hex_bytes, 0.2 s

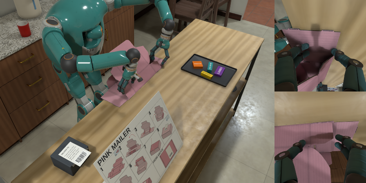R -52 940 1067, -14 98 16, -61 4 -79, 80, tips 0 -49 146, 12 48 147, -12 48 147. L 137 973 1360, -25 94 -25, 80 6 -59, 59, tips 0 38 145, 12 -38 147, -12 -37 147. Base. Camera 995, 0 68 74, 100 0 0

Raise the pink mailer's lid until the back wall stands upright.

7CB80082A7D99407C960F8008008008008008008008008008008008008008008008F48007F3805800800800800800800800800800
